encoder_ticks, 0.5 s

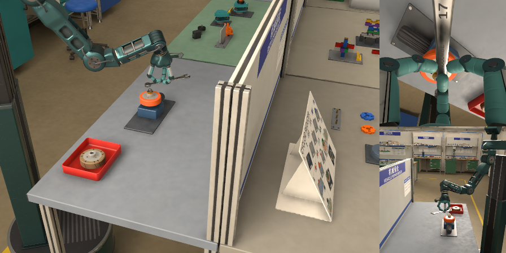R joints 6 28 85 38 -97 118, 556 17 169, 1 -1 -100, -40 -92 1, 14, tips 0 -18 137, 13 8 138, -11 6 133. Torso joints 829. Base. Camera 261 -1657 1059, 21 81 -55, 97 -24 2
2115,2370,3012,2475,949,3386,14,0,-18,137,13,8,138,-11,6,133,829,0,0,2048

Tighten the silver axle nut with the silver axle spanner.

2107,2366,2998,2483,978,3370,0,0,-14,134,8,5,134,-12,7,134,829,0,0,2048
